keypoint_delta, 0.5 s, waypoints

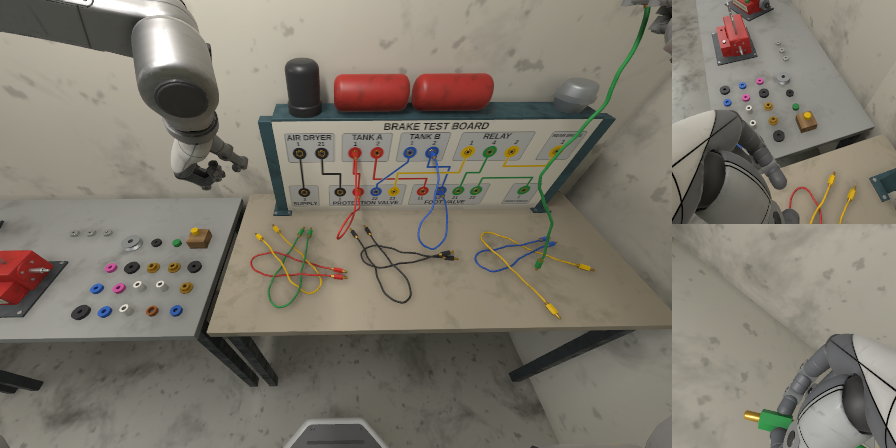R 457 52 504, -11 7 99, 99 5 10, 2, tips 17 37 122, 20 62 122, 7 49 67, -12 46 60. L -207 302 417, 35 83 44, 92 -39 1, 10, tips 17 -32 123, 18 -70 124, 7 -47 80, -11 -43 71. Base. Head -1 47. Camera 704, 0 73 68, 100 0 0

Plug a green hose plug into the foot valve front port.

R500500469505500501496500500t500522491i502482490m500500500r500500500 L500500500504498500496502500t500501500i500500500m500500500r500500500 B500500500
